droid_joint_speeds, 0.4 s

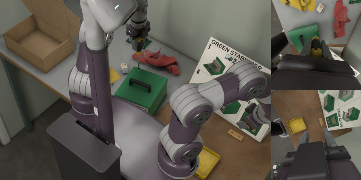R joints 27 6 63 81 51 40 -152, 428 -250 1099, 27 42 -87, 96 -19 21, 54. L joints 17 34 28 77 0 41 -119, 494 320 1094, 1 0 -100, 98 -20 1, 33. Torso joints 903. Base. Camera -528 -502 2313, 50 41 -76, 63 -77 0

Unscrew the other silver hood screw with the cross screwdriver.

[0.00, 0.00, 0.00, 0.00, 0.00, 0.00, 0.00, 0.42, 0.00, 0.03, 0.01, -0.02, 0.00, -0.02, 0.05, 1.00, 0.000, 0.000, 0.000, 0.000]
